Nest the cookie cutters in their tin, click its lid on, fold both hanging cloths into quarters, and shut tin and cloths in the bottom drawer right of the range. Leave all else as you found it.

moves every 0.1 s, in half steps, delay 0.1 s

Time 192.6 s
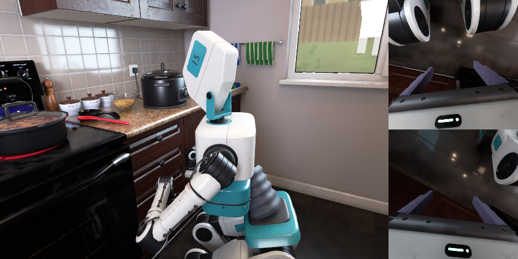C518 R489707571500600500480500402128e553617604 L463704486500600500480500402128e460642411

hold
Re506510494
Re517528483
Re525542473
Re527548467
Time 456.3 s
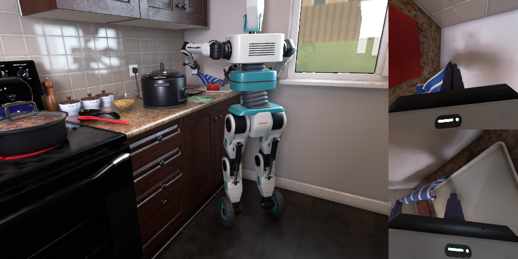C518 R559575792465572560536570438000e651546730 L506548834516540590506408539002e489495704

L491496516502496500500
L489496516502496500500
L491498514
L491496514502496500500
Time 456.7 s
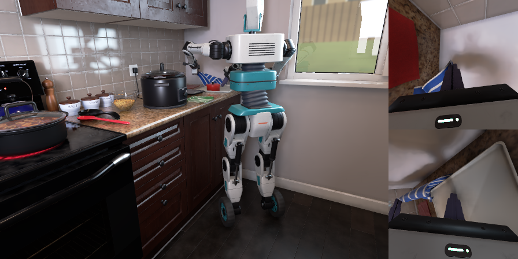C518 R559575792465572560536570438000e651546730 L505547837515539591505408539002e491495706

L489496516
L487496516502494502500
L487498516
L487496516
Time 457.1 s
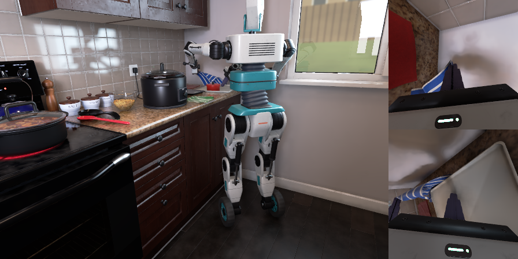C518 R559575792465572560536570438000e651546730 L505547839514539591505408539002e493495707

L487496516502496500500
L487494516502494500500
L485494515
L483492515502494502500
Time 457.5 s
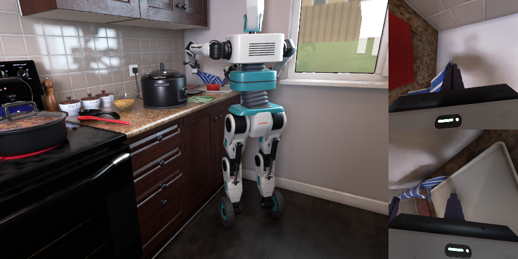C518 R559575792465572560536570438000e651546730 L504546841513539591504408539002e496496709

L485494515
L485492513
L484494511
R500502502500500500500 L500504502500500500500
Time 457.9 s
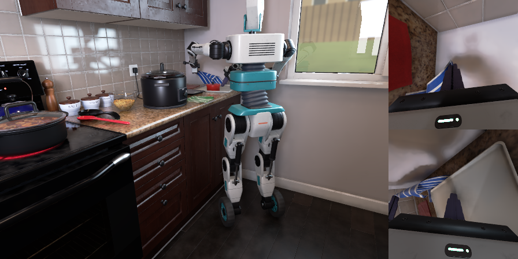C518 R559575792465572560536570438000e651546730 L504545843512539591504408539002e498496710

hold
hold
hold
hold
